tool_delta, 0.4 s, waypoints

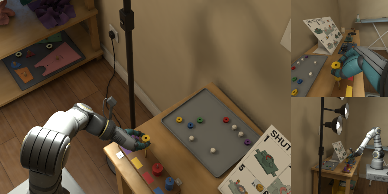R -1 1061 566, 66 64 39, 51 0 -86, 9, tips 13 24 105, 13 54 105, 5 38 53. Base. Camera 1214, 0 83 56, 100 0 0

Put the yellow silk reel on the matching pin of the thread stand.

R493498508500500500491t501510498i501489497m500500501 B500500500
